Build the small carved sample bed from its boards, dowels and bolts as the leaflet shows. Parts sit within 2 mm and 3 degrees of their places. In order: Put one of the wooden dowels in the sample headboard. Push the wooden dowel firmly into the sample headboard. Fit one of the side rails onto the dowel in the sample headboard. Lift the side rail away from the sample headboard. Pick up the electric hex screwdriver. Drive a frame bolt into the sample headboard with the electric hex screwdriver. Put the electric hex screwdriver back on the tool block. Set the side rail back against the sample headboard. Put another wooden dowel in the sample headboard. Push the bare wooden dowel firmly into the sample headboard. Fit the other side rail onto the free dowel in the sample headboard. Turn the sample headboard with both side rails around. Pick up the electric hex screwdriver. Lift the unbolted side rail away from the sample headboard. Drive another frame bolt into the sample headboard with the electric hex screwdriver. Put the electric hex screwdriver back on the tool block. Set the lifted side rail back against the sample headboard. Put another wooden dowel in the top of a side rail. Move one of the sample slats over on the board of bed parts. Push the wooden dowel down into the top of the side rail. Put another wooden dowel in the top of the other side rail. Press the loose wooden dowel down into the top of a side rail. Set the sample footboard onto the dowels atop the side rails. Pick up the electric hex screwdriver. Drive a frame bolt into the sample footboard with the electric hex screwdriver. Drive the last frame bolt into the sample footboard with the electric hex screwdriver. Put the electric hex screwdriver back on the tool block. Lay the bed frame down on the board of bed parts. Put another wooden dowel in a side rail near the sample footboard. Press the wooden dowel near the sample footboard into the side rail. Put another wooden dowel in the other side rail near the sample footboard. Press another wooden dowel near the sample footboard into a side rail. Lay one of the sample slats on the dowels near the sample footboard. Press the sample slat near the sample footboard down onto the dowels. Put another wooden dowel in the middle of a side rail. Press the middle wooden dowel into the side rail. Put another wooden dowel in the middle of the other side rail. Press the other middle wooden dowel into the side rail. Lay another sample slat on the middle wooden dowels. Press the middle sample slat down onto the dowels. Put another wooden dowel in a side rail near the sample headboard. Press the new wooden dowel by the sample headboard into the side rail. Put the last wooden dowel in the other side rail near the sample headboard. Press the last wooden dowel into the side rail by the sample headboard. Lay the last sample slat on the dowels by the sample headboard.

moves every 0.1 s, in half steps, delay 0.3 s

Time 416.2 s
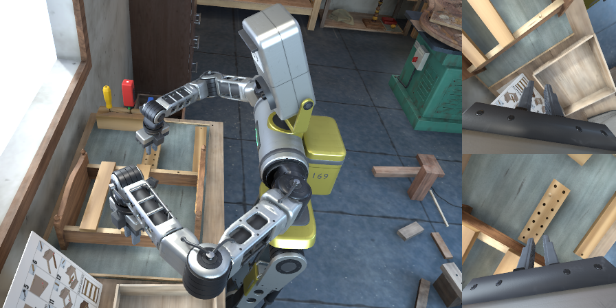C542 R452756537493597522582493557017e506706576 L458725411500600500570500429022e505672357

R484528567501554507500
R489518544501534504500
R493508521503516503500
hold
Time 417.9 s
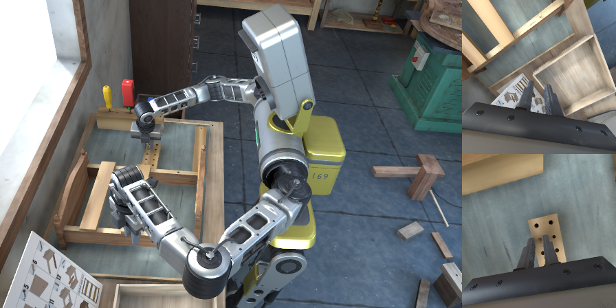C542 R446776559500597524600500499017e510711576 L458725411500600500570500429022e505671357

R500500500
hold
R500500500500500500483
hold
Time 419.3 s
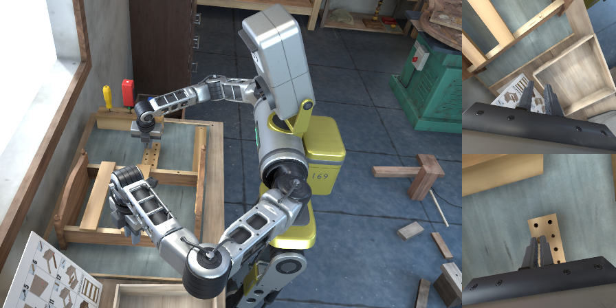C542 R446772558499597524600500501006e510709578 L457725411500600500570500429022e505671357

R548444436500412500500
R555448425499400498500e521468527
R557450421499394498500
R557452418500392500500
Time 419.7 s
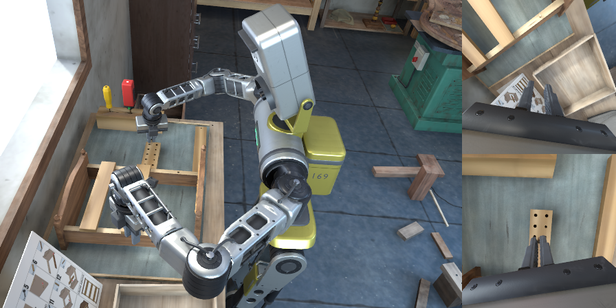C542 R452758549489597522590501543006e515704584 L458725411500600500570500429022e505671357

R560468418502392499500
R559488420500396497500
R555510425499404498500
R550528434499414498500
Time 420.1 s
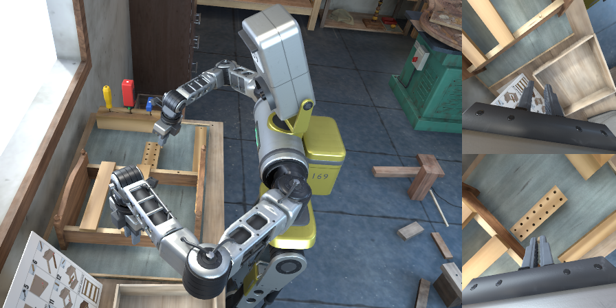C542 R465747532476597508530500595006e518698588 L458725411500600500570500429022e505672357

R538536452500436500500
R525536470498460501500
R512528486499480498500
R502518496
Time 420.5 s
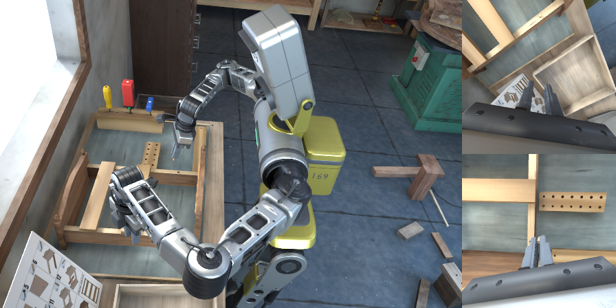C542 R478752515478597490458499591006e518701587 L458725411500600500570500429022e505672357

R500510500500500500500
R500504500
hold
hold
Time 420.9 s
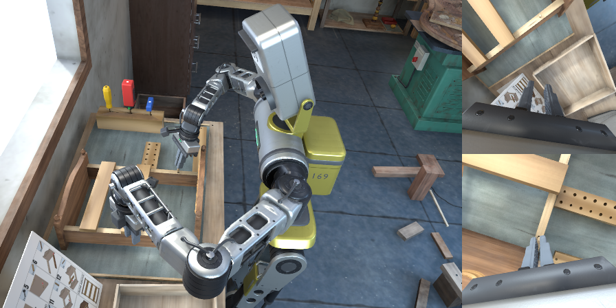C542 R479756514480597488450500586006e519703587 L457725411500600500570500429022e505672357

R499500498
R500500497
hold
R500502500
R500504500
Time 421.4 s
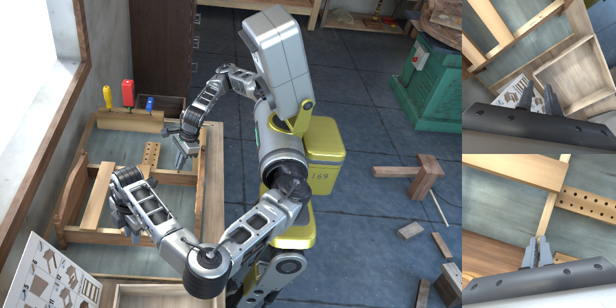C542 R479756513479597488450500587006e519703586 L458725411500600500570500429022e505672357

R500506500
R500508500e497494500
R500508500e497494500
hold
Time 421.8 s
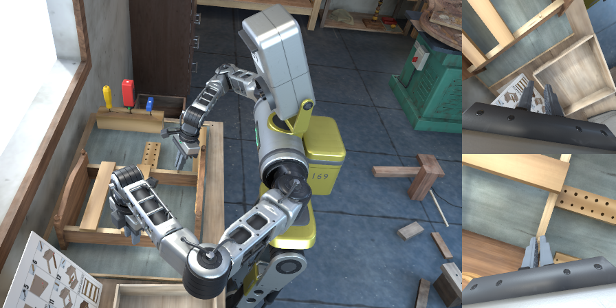C542 R479757513479597488450500587006e519703586 L458725411500600500570500429022e505672357

hold
R500500500
hold
hold
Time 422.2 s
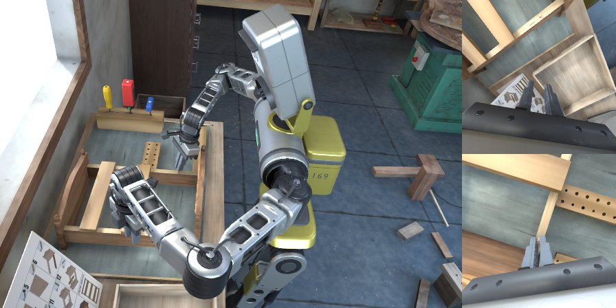C542 R479758513479597488450500587006e518702586 L458725411500600500570500429022e505671357

hold
R500500500500500500514
hold
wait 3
R500498500502500499500
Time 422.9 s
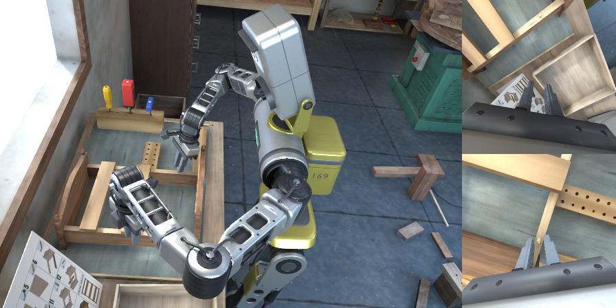C542 R479758513479597488450500587020e518702586 L458725411500600500570500429022e505671357

R501494502502500496500
R501488502503500495500
R501484502505500493500
R503486500504500492500
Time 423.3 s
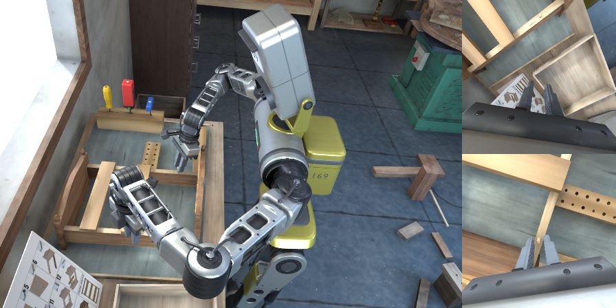C542 R480757513481597489450500587020e518702586 L458725411500600500570500429022e505671357

R502490499504500492500
R498494504505500491500
R493500511507500489500
R492506512509500485500
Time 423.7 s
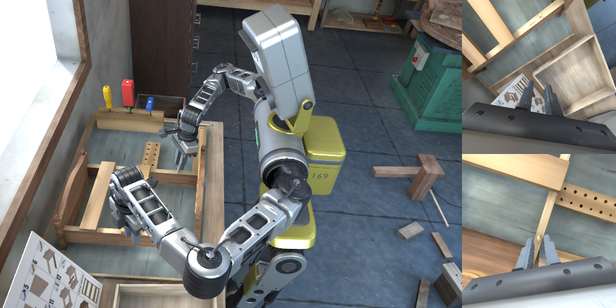C542 R480754513486599492450500587020e515702585 L458725411500600500570500429022e505671357

R492512512509500482500
R493522511507500487500
R498532507505500493500
R499538506
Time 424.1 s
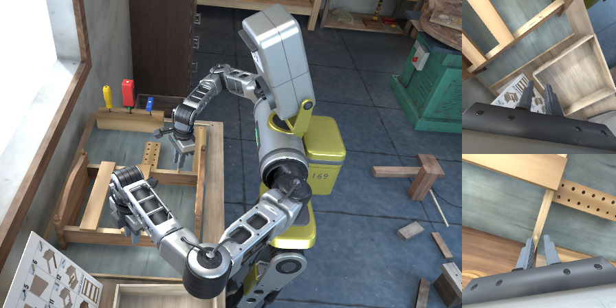C542 R479755515495600497450500587020e511702582 L458725411500600500570500429022e505671357

R499546506
R499548506
R499546506
R499542506
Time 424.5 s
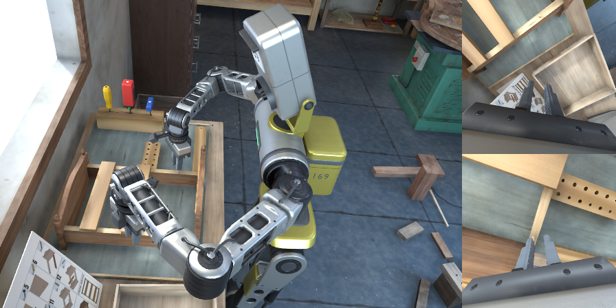C542 R478759516499600499450501587021e511704581 L458725411500600500570500429022e505671357

hold
R499528506
R499514506
R501498507
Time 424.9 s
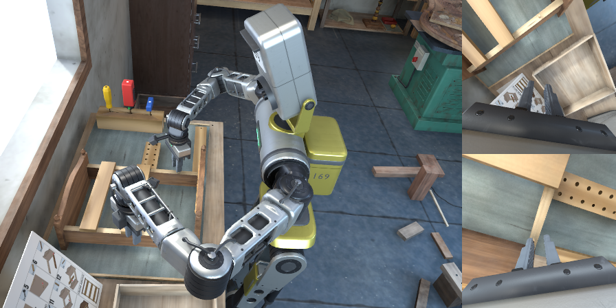C542 R478760516500600498450501586021e511704581 L458725411500600500570500429022e505671357

R499484506
R498480501
R500490500
hold
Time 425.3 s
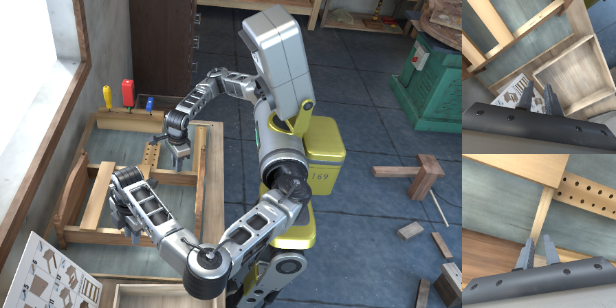C542 R478759517500600499450501587020e511704581 L457725411500600500570500429022e505672357

hold
R501490502500502500540
R502478506500508500540
R508466522503524503540
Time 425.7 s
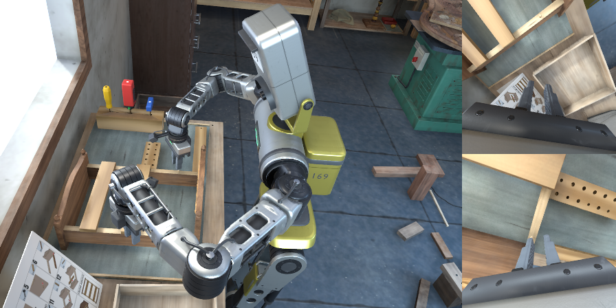C542 R478758517500600500450500587020e511703581 L457725411500600500570500429022e505671357

R514460540504544505512
R521462558503566507500
R525472572505582509500
R528494580505590509500
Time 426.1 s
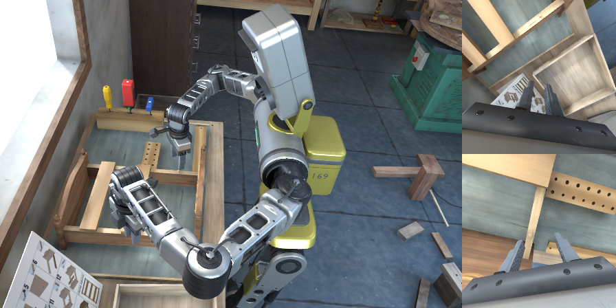C542 R479752520498600501462498593062e514700585 L457725411500600500570500429022e505671357

R531518583505594509500
R531542583505594509500
R531560583505594509500
R531566583506594508500
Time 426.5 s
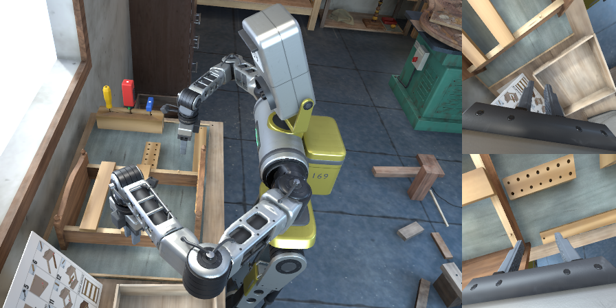C542 R485748536494600507525495597062e529692594 L458725411500600500570500429022e505671357

R531564583508594509500
R529558577506588511500
R528550567505578509500
R521538552502558506500
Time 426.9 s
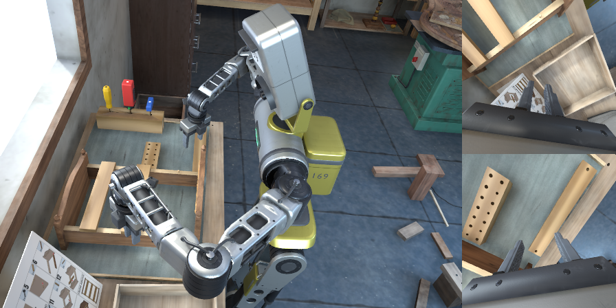C542 R492761555495599516583495555062e541685598 L458725411500600500570500429022e505671357

R515524534503538503500
R507510515501520502500
hold
R500500500
